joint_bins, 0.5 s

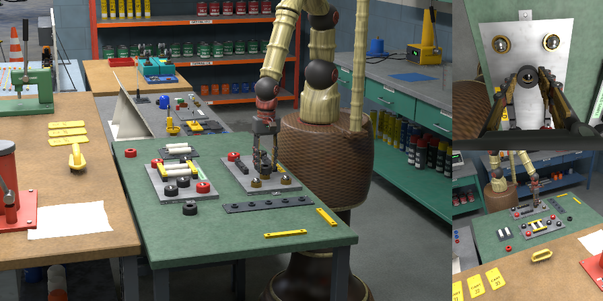R joints -38 1 41 109 0 29 131, 364 259 62, 0 0 -100, 100 -5 0, 46. Torso joints 248. Base. Camera 1176 2330 832, -29 -91 -31, -95 31 0

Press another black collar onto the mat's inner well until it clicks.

129 128 128 128 128 127 127 74 128 128 128 128
